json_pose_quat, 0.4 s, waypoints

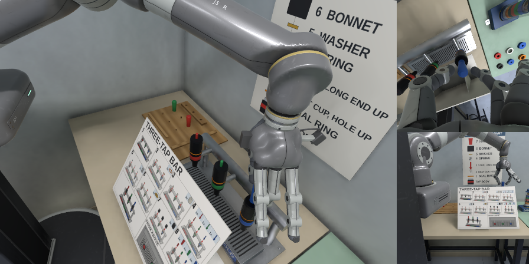R 708 -311 277, -2 -7 -100, -17 -98 7, 36, tips 0 -31 176, 30 121 161, 0 29 178, -30 122 160. Camera 473 -584 703, 22 73 -65, 97 -24 6
{"arm": {"position": [0.708, -0.311, 0.277], "rotation": [0.034, 0.996, -0.087, -0.008], "gripper": 0.036, "thumb": [0.000, -0.031, 0.176], "index": [0.030, 0.121, 0.161], "middle": [0.000, 0.029, 0.178], "ring": [-0.030, 0.122, 0.160]}}

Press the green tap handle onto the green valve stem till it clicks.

{"arm": {"position": [0.707, -0.298, 0.316], "gripper": 0.037, "thumb": [0.000, -0.031, 0.175], "index": [0.030, 0.124, 0.158], "middle": [0.000, 0.030, 0.178], "ring": [-0.030, 0.125, 0.157]}}
